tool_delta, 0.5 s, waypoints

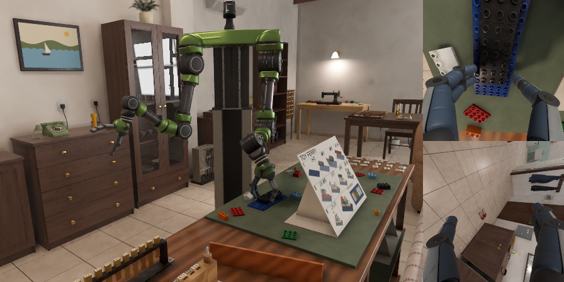R -536 295 1460, -67 52 -52, -42 -85 -31, 126, tips 0 -75 146, 12 74 147, -12 74 147. L 211 505 1231, -1 100 3, 74 3 -67, 58, tips 0 38 145, 12 -36 146, -12 -37 147. Base. Camera 1350, -1 20 98, 100 3 0

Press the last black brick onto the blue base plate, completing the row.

R500500500i500500500m500500500 L556569317490511488501t500500500i500499501m500500500 B500500500
